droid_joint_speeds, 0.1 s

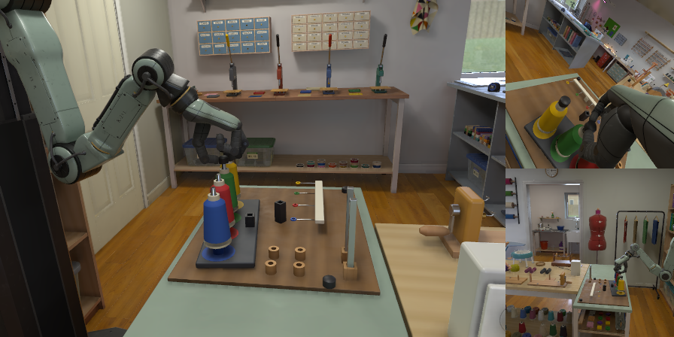R joints 4 5 130 21 -100 -23, 529 58 1028, 4 2 -100, 87 49 5, 8, tips 22 36 129, 24 74 130, 8 53 78, -13 51 69. Torso joints 722. Camera 846 -699 1282, -30 90 -31, 95 30 -4

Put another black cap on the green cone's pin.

[0.01, -0.04, -0.04, 0.00, 0.07, -0.04, 1.00, 0.000, 0.000, 0.000, 0.000, 0.000, 0.000, 0.000, 0.000, 0.000, 0.000, 0.000, 0.000, 0.000]
